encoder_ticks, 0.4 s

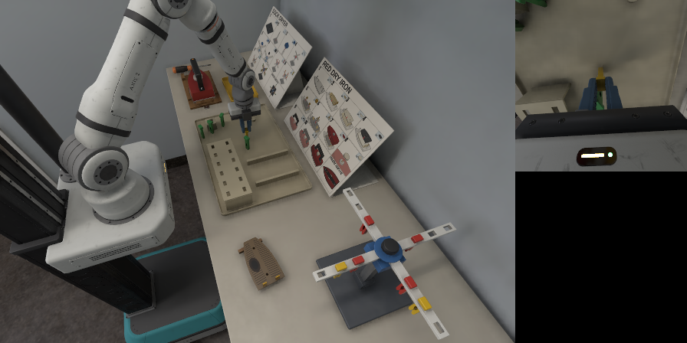R joints -32 43 110 0 28 -56, 484 264 73, -1 0 -100, 100 -4 -1, 13. Torso joints 569. Base. Camera 305 -519 811, 16 60 -78, 95 -31 -4
1685,2533,3302,2048,2363,1414,13,569,0,0,2048

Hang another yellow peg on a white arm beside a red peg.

1691,2439,3309,2048,2449,1408,0,569,0,0,2048
